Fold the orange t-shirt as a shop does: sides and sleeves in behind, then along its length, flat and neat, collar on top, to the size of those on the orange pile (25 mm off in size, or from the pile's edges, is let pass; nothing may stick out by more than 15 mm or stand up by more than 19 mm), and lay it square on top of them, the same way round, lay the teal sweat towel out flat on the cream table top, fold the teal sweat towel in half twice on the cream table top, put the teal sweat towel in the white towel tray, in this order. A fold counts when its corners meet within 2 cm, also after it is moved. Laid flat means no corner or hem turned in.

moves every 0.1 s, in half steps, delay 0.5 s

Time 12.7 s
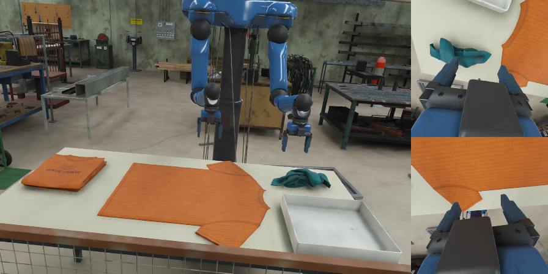C520 R514632606500600500400500499094e498597680 L613632575500600500400500499094e606587653

hold
R498500502500496500500 L500500508500502500500
R496500506500490500496 L499500518500506500496
R493500510500484500500 L497500526500510500500
R491500512500480500494 L496500530500514500500
R489500511500478500500 L496498532500514500500
R489500511500478500497 L498500536500514500495
R489500511500476500500 L498500538500516500500
R489500513500474500497 L496502542500518500496
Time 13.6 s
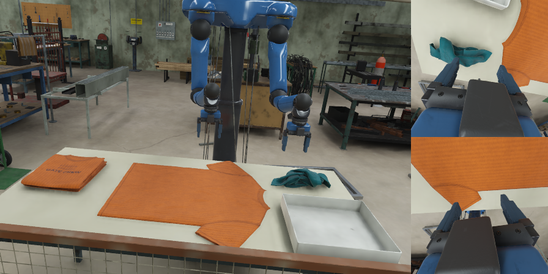C520 R513632607500600500400500492090e497597682 L612632578500600500400500503090e606589656

R487500515500472500500 L496502544500518500500
R487500515500470500496 L495500546500518500497
R487502515500468500500 L495500548502520500500
R485502515500468500497 L495502550502522500496
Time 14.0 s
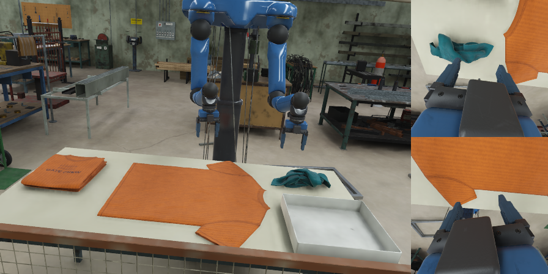C520 R511632609500600500403500474084e497598684 L612632586500600500401500515085e605592663

R485500515500468500500 L495502552500522500500
R485500517500466500496 L495500552500522500496
R485500519500464502500 L495500554500522500500
R485500517500466502496 L495500554500522500496
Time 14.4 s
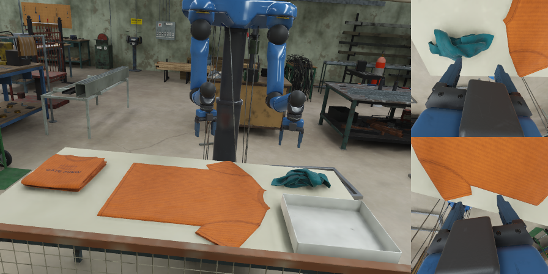C520 R508632613500600500412500453077e496598688 L611632596500600500404500529078e604595673

R485502517500466500500 L495502554500522500500
R485502517500466500496 L497502552502522500497
R485500515500466500500 L497500552502522500500
R485500515500466500497 L495500552500520500496
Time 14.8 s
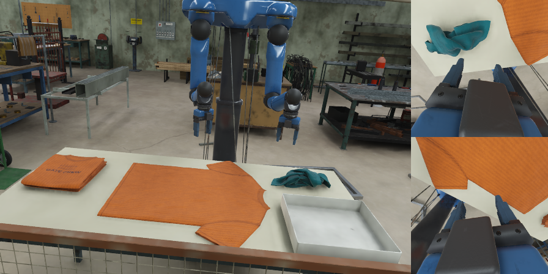C520 R504632616500600500427500432070e495598692 L610632607500600500411500545070e603597684

R485500515500468500500 L495502550500520500500
R485500515500470500497 L495502548500520500500
R487502515500470500500 L495500546500520500500
R487502515500472500500 L496500544500518500495
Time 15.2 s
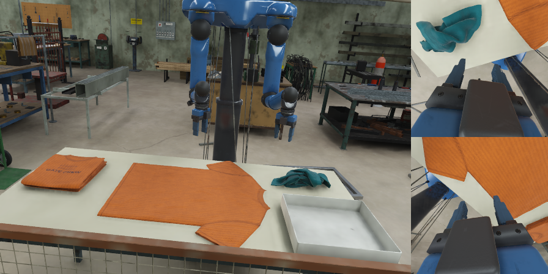C520 R501633620500600500447500415062e495598696 L609632619500600500420500560063e603598695

R489500513500474500500 L496502540500516500500
R489500511500474502495 L498502538502516500500
R489500511500476502500 L498500536502516500500
R489500509500480500500 L496500534500514500496
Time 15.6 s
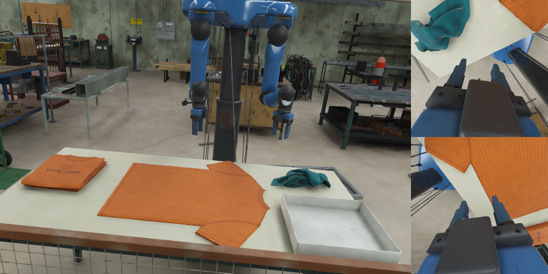C520 R498633623500600500469500405056e494598699 L608633630500600500430500571059e602598706

R491500510500482500500 L496500530500512500500
R493500510500484500500 L499500526500510500500
R496500506500488500500 L499500518500508500500
hold
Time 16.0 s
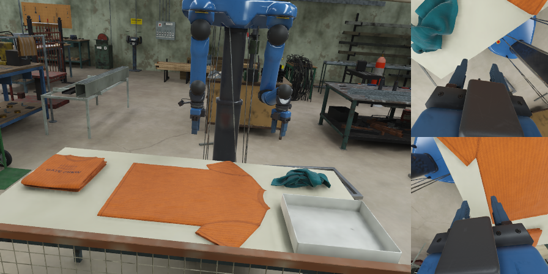C520 R495633626500600500489500401051e494598702 L607633639500600500439500579054e601597715

hold
hold
hold
B500499500
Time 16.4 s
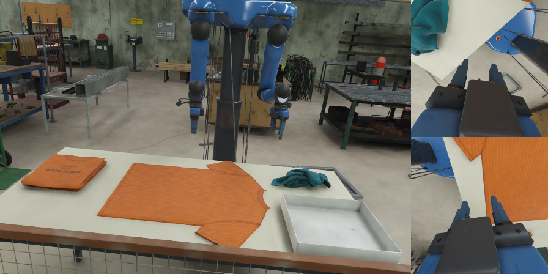C520 R494633628500600500501500400051e495598704 L607633644500600500446500584050e600595721

B501493498
B503482496
B506470494
B508460492
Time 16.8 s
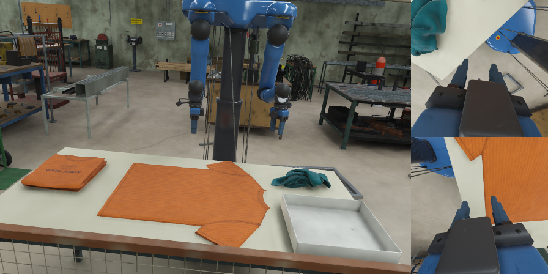C520 R494633628500600500501500400051e495598704 L607633644500600500446500584050e600595721

B509451490
B509445488
B510443488
B510444488
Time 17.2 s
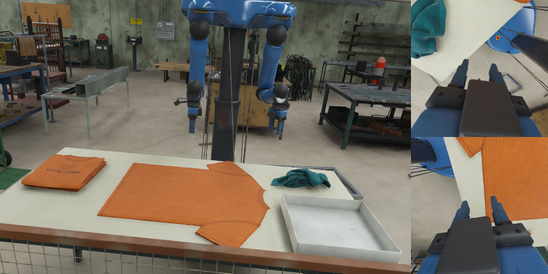C520 R488633627499600500500500400051e488598703 L600633643499600500447500585050e593595719

B509446488
B508451489
B507458491
B506467493
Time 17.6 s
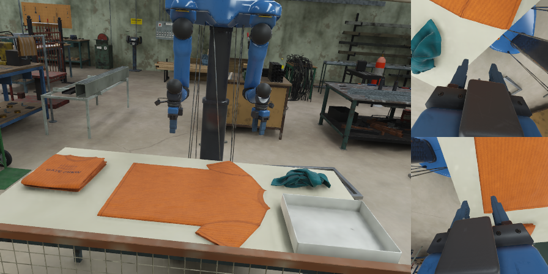C520 R459633625500600500497500400051e464598701 L573633636500600500450500587050e570595713

B504478495
B502490498
hold
hold
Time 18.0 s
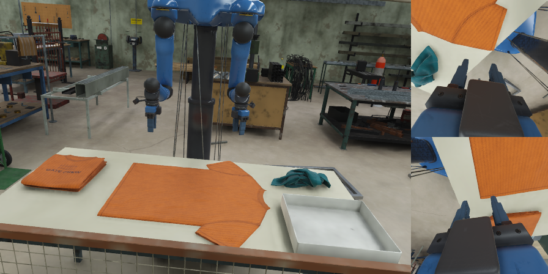C520 R434633624500600500493500400051e441598700 L548633631500600500453500588050e548595709

hold
hold
hold
B500500500
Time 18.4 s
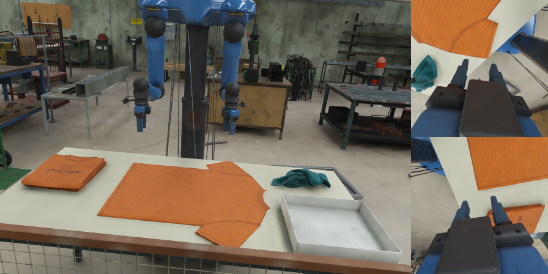C520 R426634624501600500492500400051e435598700 L540633630501600500454500589050e542595707

R498504500 L498504500
R504512500e500514500 L504514500e500514500
R506526502e500530500 L506528502e500530500
R502538500e500540500 L502538500e500540500
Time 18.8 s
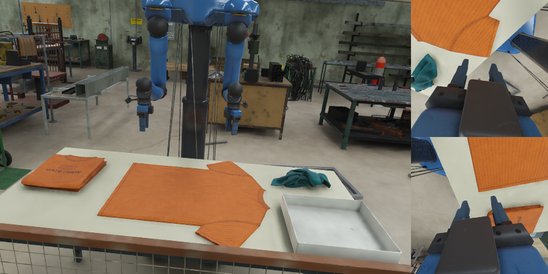C520 R429633624500600500492500400051e436598700 L542633630500600500454500589050e542595707

R498546500e500540502 L498546500e500540502
R496550500e500540502 L496550500e500540502
R498544500e500540502 L498544500e500540502
R500540500e500540500 L500538500e500540500
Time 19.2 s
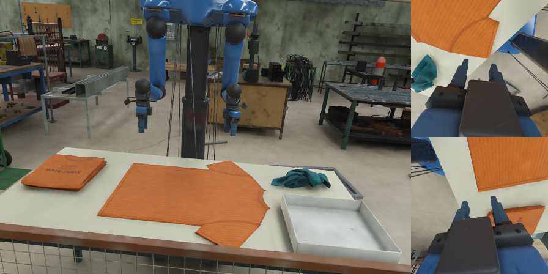C520 R428637624500600500493500400051e436601700 L542637630500600500454500589050e542598708

R502538500e500540500 L502538500e500540500
R502538500e500540500 L502540500e500540500
R500540500e500540500 L500540500e500540500
R500540500e500540500 L500538500e500540500
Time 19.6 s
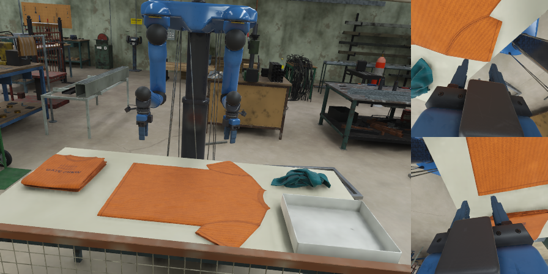C520 R428646624500600500493500400051e436608701 L542646630500600500454500589050e542605708

R500538500e500540500 L500538500e500540500
R500536500e500540498 L500536500e500540500
R500538500e500540500 L500538500e500540500
R500540500e500540500 L500540500e500540500
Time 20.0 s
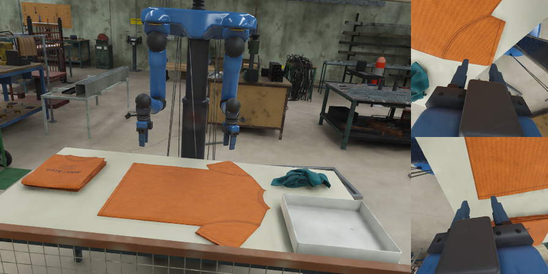C520 R428655624500600500493500400051e436617701 L542655630500600500454500589050e542614708

R500538500e500540500 L500538500e500540500
R500532500e500540498 L500532500e500540498
R500520500e500536496 L500522500e500536496
R500508500
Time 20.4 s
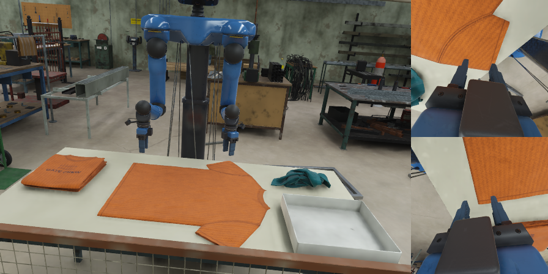C520 R428664624500600500493500400051e436626700 L542663630500600500454500589050e542623708

hold
hold
hold
hold
